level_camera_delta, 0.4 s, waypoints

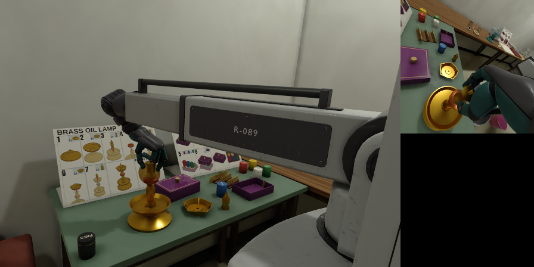R -145 295 765, -5 100 6, 100 5 -1, 35, tips 15 23 122, 24 73 123, 6 73 123, -8 29 71, -18 31 64. Base. Camera 493, 1 22 97, 100 -6 0

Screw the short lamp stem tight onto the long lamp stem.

R500500500498482497501t500500500i499501500r499502505l500502505 B500500500
